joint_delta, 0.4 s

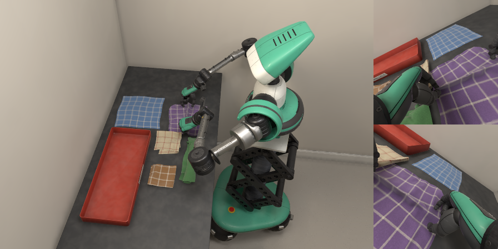R joints 68 58 -84 114 51 -47 49, 475 -117 865, -7 16 -98, 94 35 -1, 24, tips 15 19 125, 15 71 126, 7 44 74, -10 41 66, -21 39 59. L joints 73 51 -93 131 27 -80 109, 414 83 885, 6 -23 -97, -96 -30 1, 0, tips 16 -41 123, 16 -55 124, 7 -46 62, -10 -43 56, -22 -42 51. Torso joints 278. Base. Camera 14 1218 2229, 22 -64 -74, -94 -33 0

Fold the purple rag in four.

R499498498496502499498479t502517497i501485497m500500498r500500498l500500498 L500499500500501499500500t501490497i501510496m500500500r500500500l500500500 B500500500
